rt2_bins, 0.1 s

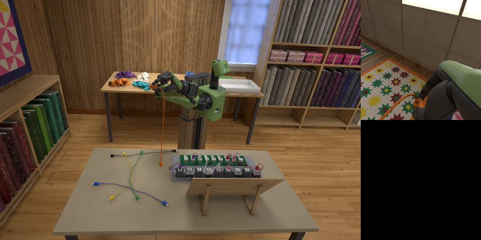R 313 -709 1479, -22 -96 -18, 20 -22 95, 5, tips 15 34 124, 16 61 125, 6 45 63, -11 42 56. Base. Camera 1056 -1219 1801, -65 59 -47, 64 76 6

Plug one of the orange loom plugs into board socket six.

0 130 132 133 124 127 131 255 128 128 128 128 128 128 128 128 128 128 128 128 128 128 128
